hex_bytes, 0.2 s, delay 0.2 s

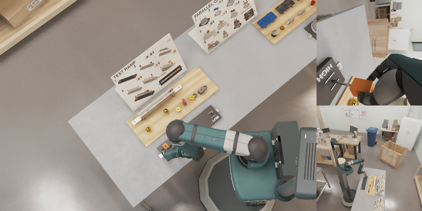R -124 2258 508, -34 72 61, -88 0 -48, 12, tips 15 28 124, 15 65 125, 6 45 63. Base. Camera 2363, -7 95 32, 100 8 0

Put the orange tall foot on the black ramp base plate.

89B80189C815827818FFF800800800800800800800800800800800800
